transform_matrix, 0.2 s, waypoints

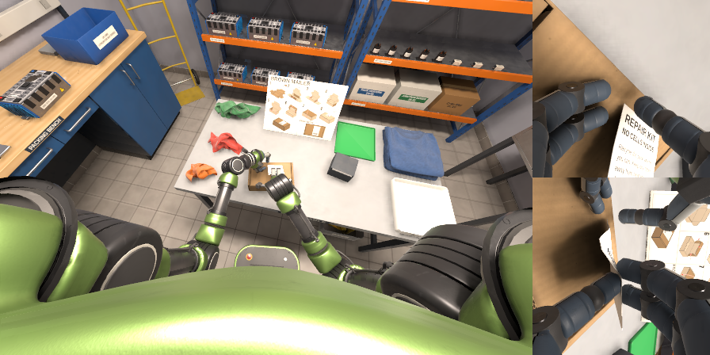R 481 -13 147, 84 6 -54, 54 4 84, 0, tips 0 -8 145, 12 5 146, -12 4 146. L 561 42 93, 34 -33 -88, 64 -61 47, 18, tips 0 19 145, 12 -16 146, -12 -17 146. Base. Camera 94 4 868, 45 3 -89, 6 -100 0
right matrix: -0.068 0.537 0.841 0.481 0.998 0.039 0.056 -0.013 -0.002 0.843 -0.538 0.147; gripper: 0.000; thumb: 0.000 -0.008 0.145; index: 0.012 0.005 0.146; middle: -0.012 0.004 0.146
left matrix: 0.694 0.635 0.339 0.561 0.720 -0.612 -0.327 0.042 0.000 0.471 -0.882 0.093; gripper: 0.018; thumb: 0.000 0.019 0.145; index: 0.012 -0.016 0.146; middle: -0.012 -0.017 0.146
base: 0.000 0.000 0.000

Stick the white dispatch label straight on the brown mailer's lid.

right matrix: -0.068 0.527 0.847 0.482 0.998 0.038 0.056 -0.013 -0.002 0.849 -0.528 0.149; thumb: 0.000 0.002 0.141; index: 0.012 -0.003 0.142; middle: -0.012 -0.005 0.142
left matrix: 0.694 0.636 0.339 0.561 0.720 -0.612 -0.327 0.042 -0.001 0.471 -0.882 0.090; gripper: 0.022; thumb: 0.000 0.018 0.145; index: 0.012 -0.021 0.147; middle: -0.012 -0.019 0.147
